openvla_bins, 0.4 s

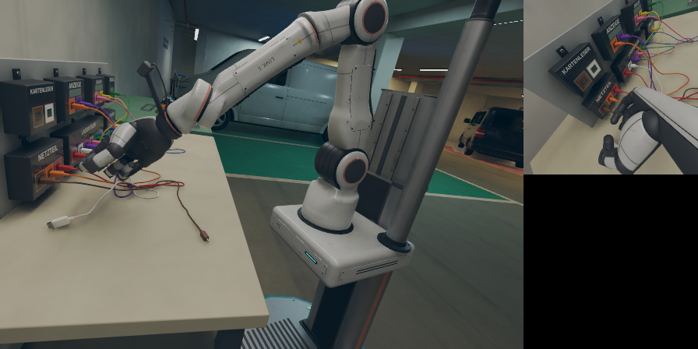R -376 -7 565, -64 64 -43, -60 -6 80, 14, tips 24 42 154, 24 92 156, 9 61 105, -14 57 94, -30 55 85. Base. Camera 1210, 18 -93 -31

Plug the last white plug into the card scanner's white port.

130 172 128 199 147 115 26 128 128 128 128 128 128 128 128 128 128 128 128 128 128 128 128 128 128
